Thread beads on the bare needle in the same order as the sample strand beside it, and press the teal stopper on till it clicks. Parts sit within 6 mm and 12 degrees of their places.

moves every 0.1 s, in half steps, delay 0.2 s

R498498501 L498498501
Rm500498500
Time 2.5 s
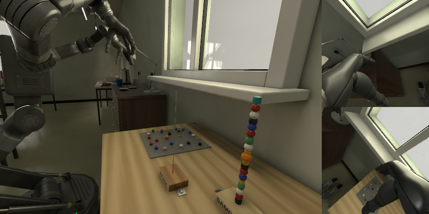C514 R452481424500600500574500567096t515488623i521606624m504606625r487607622l472604602e425470340 L438490504500600500426500433096t515512623i521394624m504394625r487393622l472396602e358460534

Ri498500500m500481499r500489501l500498501
Ri496500500m500456485r500458494l502476507
Ri495500500m502445462r502437467l506446496
Rm502459456r503449447l507439468
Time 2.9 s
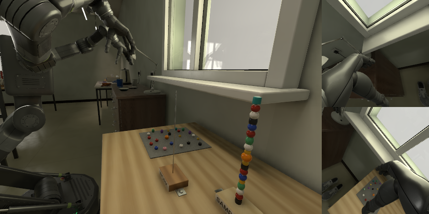C514 R452481424500600500574500567096t515488623i520606624m504594625r487599622l472602603e425470340 L438490504500600500426500433096t515512623i521394624m504394625r487393622l472396602e358460534

Ri498500500m502482469r502477457l505461455
Rl501488464
Rm500499494r500500496l500500486
Ri500499500m500500495r500500495l500501494
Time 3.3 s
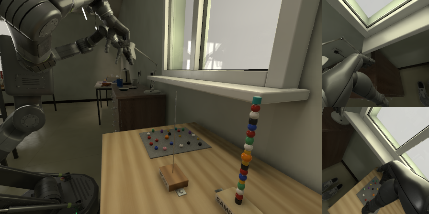C514 R452481424500600500574500567071t515488623i516605624m506544580r490540572l479537570e425470340 L438490504500600500426500433096t515512623i521394624m504394625r487393622l472396602e358460534

R504510501t500506501i500494501
R518530499t500511501i500489501
R536556495500502500500t500512501i500486498
R551576490502504499500t500511499i499486492
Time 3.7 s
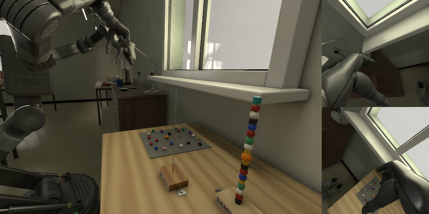C514 R453483424500600500574500567066t515491624i516601625m506544574r490540567l478539560e426471340 L438490504500600500426500433096t515512623i521394624m504394625r487393622l472396602e358460534

R558588493504508501500t500511494i500486485e559684559
R561592494507514504500t500513485i501488485e526658549
R559592488507522504500t500511484i501490491e489614520
R556590485509526504500t500509488i501490497e470596504
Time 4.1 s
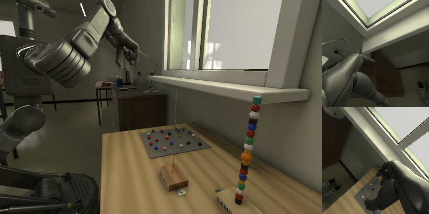C514 R464499423499600503577499564040t515507621i515580614m506544574r490540566l478539560e436499347 L438490504500600500426500433096t515512623i521394624m504394625r487393622l472396602e358460534

R558590484511528503500t501510495i501495500 L494496500
R560590486514530505500t501505499i500499499
R561592488514532505500t501508498i502491497m500500499r500501498l501501498
R561592488514532505500t500499500i500498500m501500500r500501500l501500500
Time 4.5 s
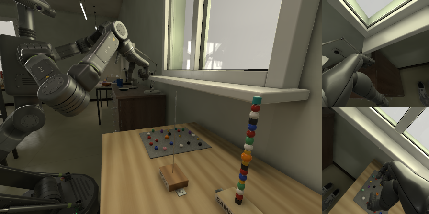C514 R476518420496599511587498549022t516521607i517570608m506544574r490540566l478539560e432520350 L438490504500600500426500433096t515512623i521394624m504394625r487393622l472396602e357460534

R559590488512530505500t500501500m500500501
R559588488512530505500t500502500i500499500m500500501l500500501
R561590488512528505500t501513496i502488495m500500497r500500497l500500498
R561590488511526503500t501501500i500501500m500500499r500499500l500500499
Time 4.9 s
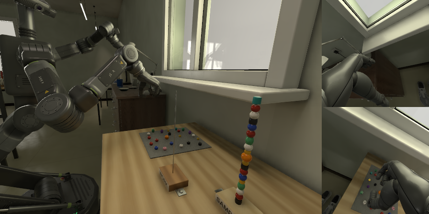C514 R489537418495597522596499529018t516523607i517568608m506543574r490540566l479539560e425534353 L438490504500600500426500433096t515512623i521394624m504394625r487393622l472396602e357460534

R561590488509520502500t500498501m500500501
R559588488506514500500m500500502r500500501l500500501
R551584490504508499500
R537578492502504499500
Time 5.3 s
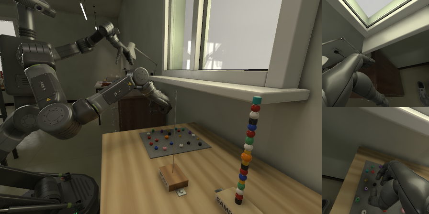C514 R501556416496595530599500513014t517527606i517567607m506543574r490540566l479539559e421542357 L438490504500600500426500433096t515512623i521394624m504394625r487393622l472396602e357460534

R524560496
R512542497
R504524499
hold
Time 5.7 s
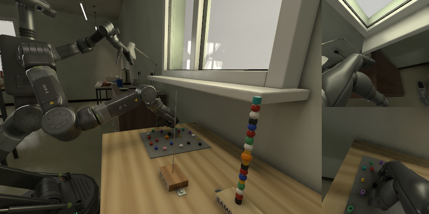C514 R509571415496595531599501511016t517525607i517568607m506543574r490540566l478539559e420546361 L438490504500600500426500433096t515512623i521394624m504394625r487393622l472396602e357460534

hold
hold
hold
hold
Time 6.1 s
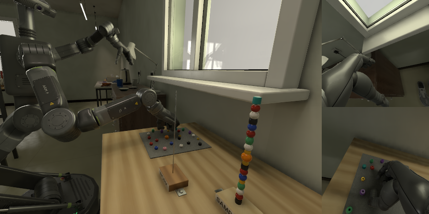C514 R509573415496595531599500511016t517525607i517568607m506543574r490540566l478539559e419547361 L438490504500600500426500433096t515512623i521394624m504394625r487393622l472396602e357460534

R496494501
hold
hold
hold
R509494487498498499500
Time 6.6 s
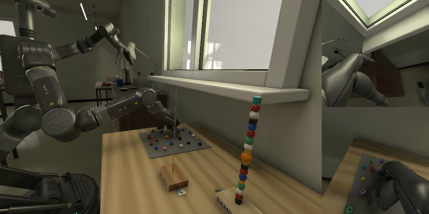C514 R509573415497595531599500511016t517525607i517568607m506543574r490540566l478539559e419547361 L438490504500600500426500433096t515512623i521394624m504394625r487393622l472396602e357460534

R520494476493494498500
R527492468489486497500
R529492467484480496500
R529490469482478496500
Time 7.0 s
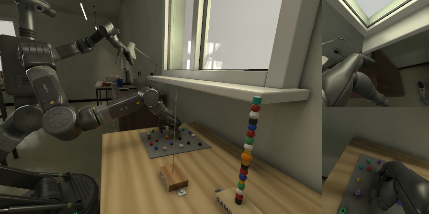C514 R512573412496596528599500514016t517525607i517568607m506543574r490540566l478539559e420546361 L438490504500600500426500433096t515512623i521394624m504394625r487393622l472396602e358460534

R527488470482478496500
R522496473487484497500
R517506479493492498500
R510506489
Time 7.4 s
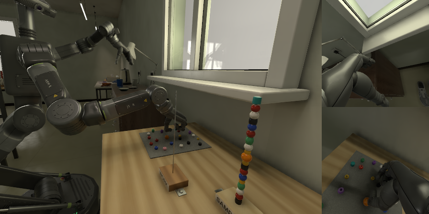C514 R518571405495599516596500529016t517525607i517568607m506543574r490540566l478539559e426539359 L438490504500600500426500433096t515512623i521394624m504394625r487393622l472396602e357460534

hold
R498496501499500498500
hold
R498500499
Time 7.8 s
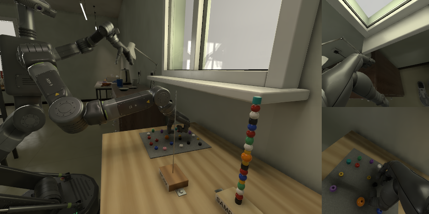C514 R520573403495599514595500531016t517525607i517568607m506543574r490540566l478539559e428537359 L438490504500600500426500433096t515512623i521394624m504394625r487393622l472396602e357460535

R510516497
R521532494
R517534495
R506522498
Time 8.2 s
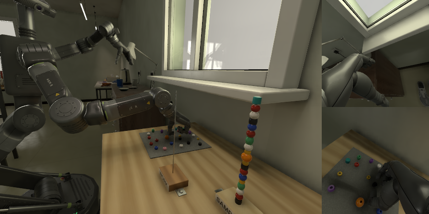C514 R522575402496599513595500531016t517525607i517568607m506543574r490540566l478539559e428538360 L438490504500600500426500433096t515512623i521394624m504394625r487393622l472396602e357460535

R498512501
R498506501
hold
R498500501
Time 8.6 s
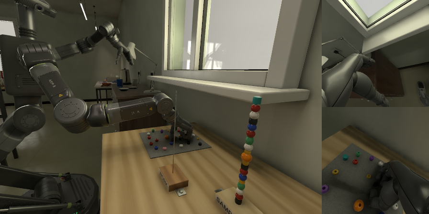C514 R524580402496599514595500531016t517525607i517568607m506543574r490540566l478539559e429539362 L438490504500600500426500433096t515512623i521394624m504394625r487393622l472396602e357460535

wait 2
R498496501t501505500i501495500
R500494500
hold
Rt500502500i500495500
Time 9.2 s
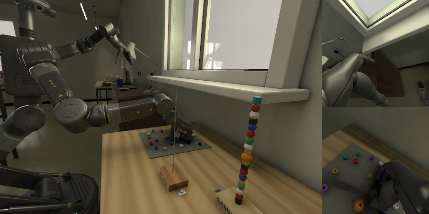C514 R524581402496599513595500531015t517526606i517567607m506543574r490540566l478539559e429539363 L438490504500600500426500433096t515512623i521394624m504394625r487393622l472396602e357460535

hold
Rt500502500i500495501
Rt500503500i501495500
Rt500503500i501495500
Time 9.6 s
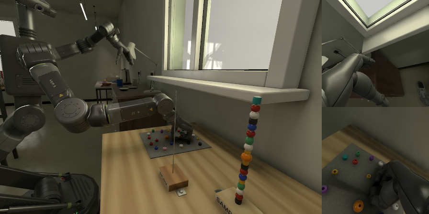C514 R524580402496599513595500531007t518531607i518561608m506543574r490540566l478539559e429539363 L438490504500600500426500433096t515512623i521394624m504394625r487393622l472396602e357460535

Rt500500499i500499499
Rt500502498i500497498m500500498r500500498l501500498
Rm500500497r500500497
Rt501503499m500500497l501500497
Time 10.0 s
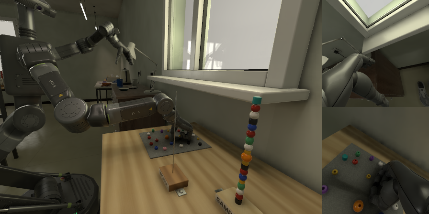C514 R524580402496599513595500531004t517532607i518558608m506543574r490540566l478539559e429539363 L438490504500600500426500433096t515512623i521394624m504394625r487393622l472396602e357460535

R498486499t500502499i501496498m500500497r500500497
R497470495i501497499m500500497l500501498
R496444485m500500497r500501498
R492424471t499501500l500501499
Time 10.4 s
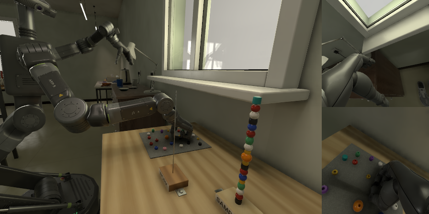C514 R524579401496599513595500531003t518533606i518558608m507544570r490540562l479539556e429539363 L438490504500600500426500433096t515512623i521394624m504394625r487393622l472396602e357460535

R490410453500502500500i500496498r500501499
R486408440500504500500
R486408431500506500500
R486412425499508502500
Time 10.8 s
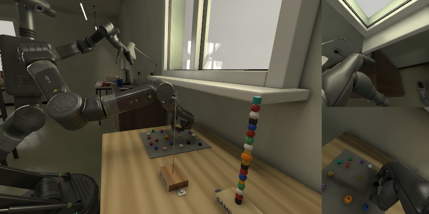C514 R523564394496599513596499530003t518533607i518558608m507544568r490541561l479540555e429533357 L438490504500600500426500433096t515512623i521394624m504394625r487393622l472396602e357460535

R486414425499510502500
R486414423500512500500
R486412423500512500500
R486412423500510500500t500502499r500501499l500500499
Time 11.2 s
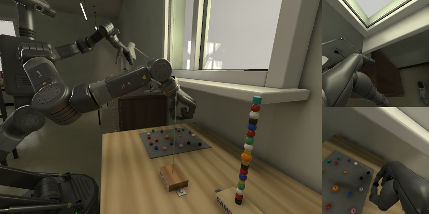C514 R520546379497599513597500524003t518533607i518558608m507543568r490541561l479540555e428526349 L438490504500600500426500433096t515512623i521394624m504394625r487393622l472396602e357460535

R487410427498510501500m500501499
R487412427498510501500r500501499
R486412425500510500500
R484416424500508500500
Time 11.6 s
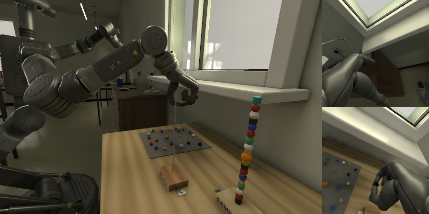C514 R518529363498599514599500516003t518533607i518558608m507544567r490542560l478540554e428520345 L438490504500600500426500433096t515512623i521394624m504394625r487393622l472396602e357460535

R480418418t500501499
R476430419498502501500t500502499
R474454426
R476480440r500500499
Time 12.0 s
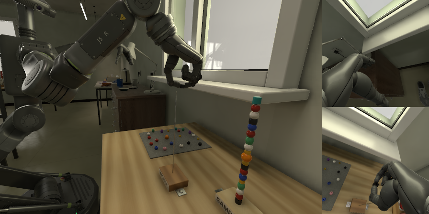C514 R515512347499599514599500511003t518533607i518558608m507544567r490542560l478540554e429511343 L438490504500600500426500433096t515512623i521394624m504394625r487393622l472396602e357460535

R483498459m500500499
R490506478t500501499
R494506491m500499500
Rm500499501r500500501
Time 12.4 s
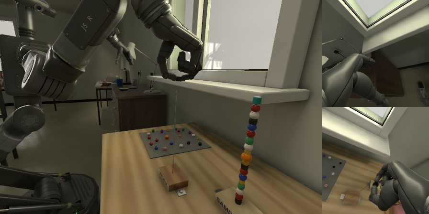C514 R511509335499599514599500511003t518533607i518558608m507544566r490542559l478540554e430508342 L438490504500600500426500433096t515512623i521394624m504394625r487393622l472396602e357460535

hold
R499498502m500500501l500500501
R497498505
R495502514
R494506524
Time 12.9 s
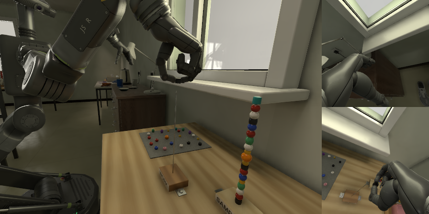C514 R511510335499599514599500511003t518533606i518558608m507543567r490542560l478540554e429508342 L438490504500600500426500433096t515512623i521394624m504394625r487393622l472396602e357460535

R496510524
R497512519
R497510511
R497506505
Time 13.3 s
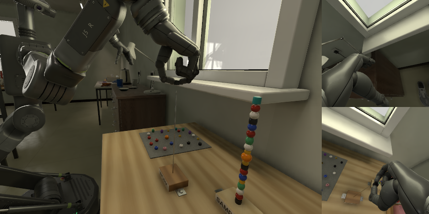C514 R510511338499599513599500511003t518533606i518558608m507544567r490542560l478540555e429511343 L438490504500600500426500433096t515512623i521394624m504394625r487393622l472396602e357460535

hold
hold
R496498501
hold
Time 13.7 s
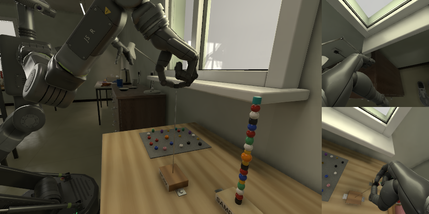C514 R510513339499599514599500511003t518533606i518558608m507544567r490542560l478540555e429513343 L438490504500600500426500433096t515512623i521394624m504394625r487393622l472396602e357460535

R498498501
R498500501
R499504498
R498506499
R498508501
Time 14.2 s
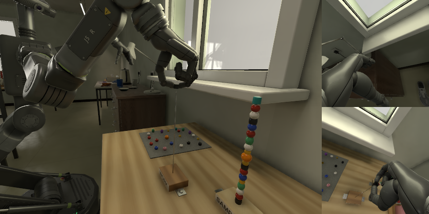C514 R510513339499599514599500511003t518533606i518558608m507544567r490542560l478540555e429513343 L438490504500600500426500433096t515512623i521394624m504394625r487393622l472396602e357460535

R498508501500502500500
R498506501
R498502501
hold
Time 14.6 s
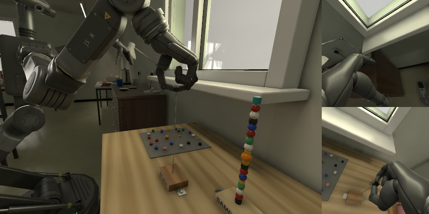C514 R510515339499599514599500511003t518533606i518558608m507544567r490542560l478540555e428514343 L438490504500600500426500433096t515512623i521394624m504394625r487393622l472396602e357460535

hold
R497524503513500501500
R497554503523500502500
R498586501528500503500
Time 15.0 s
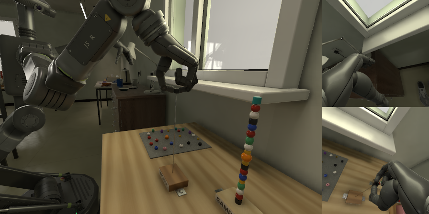C514 R510516339499599514599500510003t518533606i518558608m507544567r490542560l478540555e428515343 L438490504500600500426500433096t515512623i521394624m504394625r487393622l472396602e357460535

R498600501523500502500e482552511
R498610501515500502500
R496608501
R496610501
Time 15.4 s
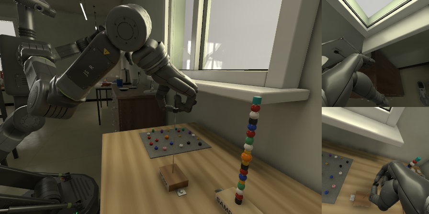C514 R510532340497595530599500510003t518533606i518558608m507544567r490542560l478540555e426524346 L438490504500600500426500433096t515512623i521394624m504394625r487393622l472396602e357460535

R496608501
R498610501
R499608502
R499586502
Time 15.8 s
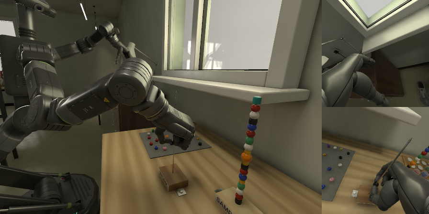C514 R510555340496594533599501510003t518533606i518558608m507544567r490542560l478540555e421534349 L438490504500600500426500433096t515512623i521394624m504394625r487393622l472396602e357460535

R497562503
R498530501
hold
hold
